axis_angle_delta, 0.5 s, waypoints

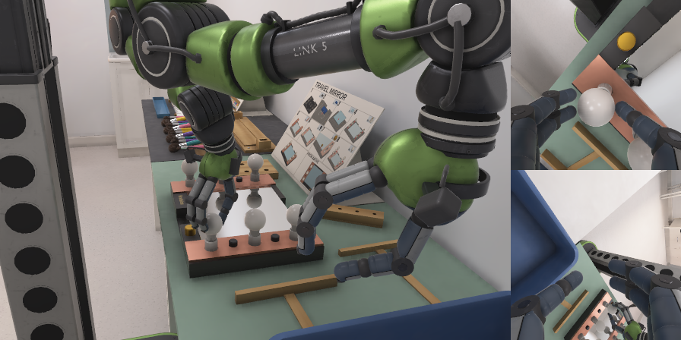R 260 -594 283, -58 29 -76, -68 34 65, 31, tips 0 -24 145, 12 23 146, -12 23 146. L 220 -176 102, -20 -16 -97, 76 60 -25, 45, tips 0 32 145, 12 -31 147, -12 -31 146. Base. Camera 90 -908 505, 27 89 -37, 96 -28 3

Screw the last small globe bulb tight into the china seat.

right position: 0.0 0.0 0.0; gripper: 3.0; index: 0.0 0.1 0.0; middle: 0.0 0.0 0.0
left position: -0.1 0.0 0.0; rotation: 0.01 0.01 1.00 68.6; gripper: 4.6; thumb: 0.0 0.0 0.0; index: 0.0 0.1 0.0; middle: 0.0 0.0 0.0
base: 0.0 0.0 0.0
